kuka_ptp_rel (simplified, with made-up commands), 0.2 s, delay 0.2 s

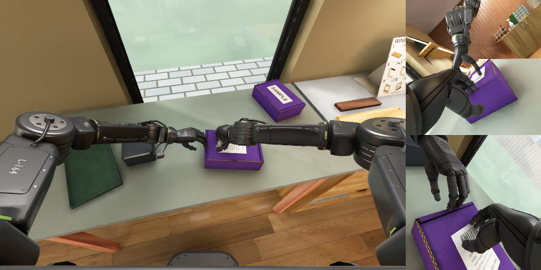R joints 74 36 -105 101 33 -49 69, 531 -76 947, 2 0 -100, 93 37 2, 35, tips 12 16 105, 18 63 106, 3 63 106, -11 64 102, -23 65 92. L joints 75 27 -122 70 21 35 49, 523 15 935, 7 -51 -86, -11 85 -51, 33, tips 12 -17 104, 18 -62 106, 3 -63 106, -10 -61 102, -23 -63 92. Torso joints 856. Base. Head 0 52. Camera 127 0 1519, 61 0 -79, 0 -100 0

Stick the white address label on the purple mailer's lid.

R: PTP_REL {A1 -0.01, A2 2.08, A3 -0.18, A4 0.57, A5 0.11, A6 1.25, A7 -0.97}
L: PTP_REL {A1 0.00, A2 -0.06, A3 -0.02, A4 -0.08, A5 0.00, A6 0.03, A7 0.05}
L: GRIP(17.6)
L: SET_middle({middle_x 0.1, middle_y 1.5, middle_z -0.7})
